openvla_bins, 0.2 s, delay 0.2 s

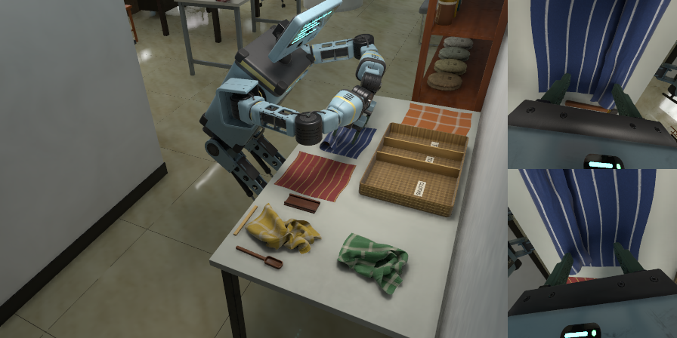R 385 -137 1765, -16 71 69, 87 43 -24, 76. L 453 -214 1863, -16 71 68, -87 -43 25, 77. Base. Camera 1825, -7 -80 -60

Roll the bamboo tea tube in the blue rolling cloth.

127 128 129 116 143 110 176 126 128 129 116 142 110 179 128 128 128
